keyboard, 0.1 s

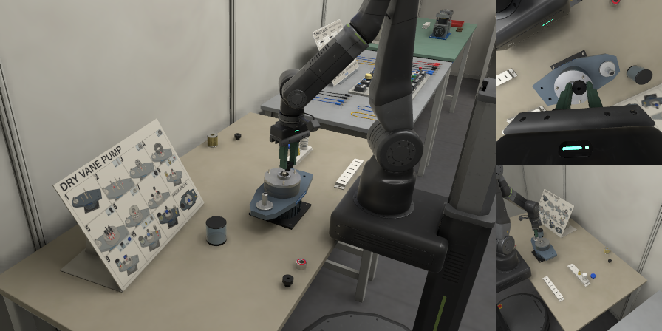R 121 608 1126, -1 100 -1, -76 -1 -65, 27. Base. Camera 799, 1 48 88, 100 -1 0

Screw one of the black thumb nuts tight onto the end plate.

> d5 r2 w11 q5 x11
